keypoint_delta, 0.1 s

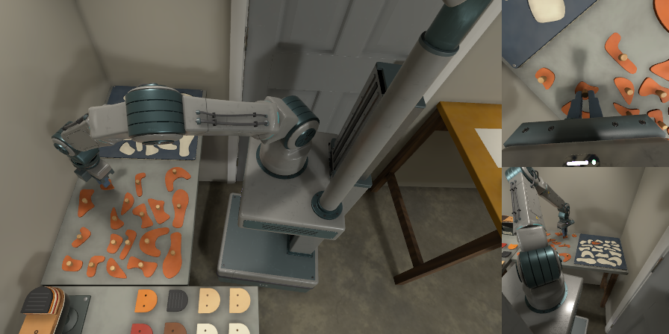R -405 841 464, 0 100 1, 88 0 -48, 11. Base. Camera 1687, 7 84 54, 100 -8 0

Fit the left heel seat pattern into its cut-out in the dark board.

R500482509508501493490501507 B500500500
